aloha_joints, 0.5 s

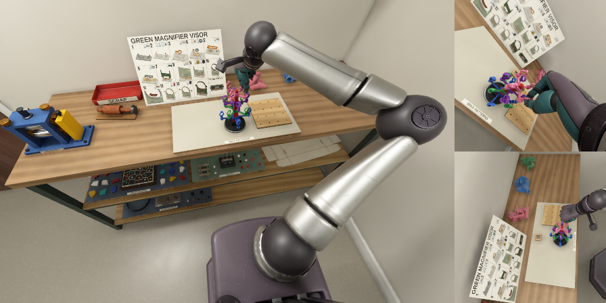R joints 57 55 104 94 -80 75 28, 571 3 224, 0 -21 -98, 97 24 -5, 0, tips 15 40 124, 17 50 125, 6 45 62, -10 43 56, -22 42 51. Torso joints 627. Base. Camera 14 143 642, 57 -8 -82, -13 -99 0
[0.987, 0.968, 1.817, 1.645, -1.400, 1.301, 0.496, 0.00, 0.015, 0.040, 0.124, 0.017, 0.050, 0.125, 0.006, 0.045, 0.062, -0.010, 0.043, 0.056, -0.022, 0.042, 0.051, 0.627, 0.000, 0.000, 0.000]

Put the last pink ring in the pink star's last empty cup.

[0.989, 0.973, 1.805, 1.659, -1.409, 1.286, 0.507, 0.00, 0.016, 0.050, 0.121, 0.018, 0.042, 0.122, 0.006, 0.045, 0.063, -0.011, 0.042, 0.056, -0.021, 0.042, 0.051, 0.627, 0.000, 0.000, 0.000]
